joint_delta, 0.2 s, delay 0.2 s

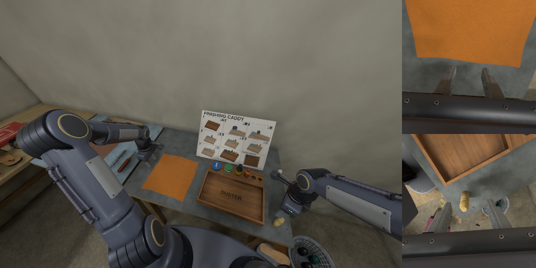R joints 9 6 10 129 -28 49 -43, 315 -238 141, 0 0 -100, 90 -44 0, 59. L joints 39 25 14 103 -32 49 -96, 404 414 82, 0 0 -100, -100 1 0, 43. Torso joints 501. Base. Camera 51 23 723, 70 20 -69, 27 -96 0

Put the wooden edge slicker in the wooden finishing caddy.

R528470476545494469462500 L499501500499499500501500 B500500500
